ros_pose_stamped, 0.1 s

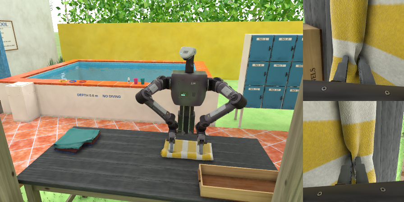R 425 -109 27, 74 1 -67, 67 0 74, 7. L 423 111 28, 74 0 -67, -67 0 -74, 19. Base. Camera 1750 -45 898, -93 -15 -34, -16 99 -1
right_pose: {position: {x: 0.4253, y: -0.1088, z: 0.0273}, orientation: {x: 0.645, y: 0.647, z: 0.289, w: 0.286}}
right_gripper: {position: 0.0066}
left_pose: {position: {x: 0.4227, y: 0.1105, z: 0.0275}, orientation: {x: -0.647, y: 0.645, z: -0.289, w: 0.287}}
left_gripper: {position: 0.0192}
base: {forward: 0.0000, left: 0.0000, turn_left: 0.000}

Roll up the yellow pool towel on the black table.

right_pose: {position: {x: 0.4271, y: -0.1095, z: 0.0286}, orientation: {x: 0.644, y: 0.647, z: 0.289, w: 0.287}}
right_gripper: {position: 0.0227}
left_pose: {position: {x: 0.4250, y: 0.1107, z: 0.0299}, orientation: {x: -0.647, y: 0.645, z: -0.288, w: 0.287}}
left_gripper: {position: 0.0237}
base: {forward: 0.0001, left: 0.0000, turn_left: 0.000}
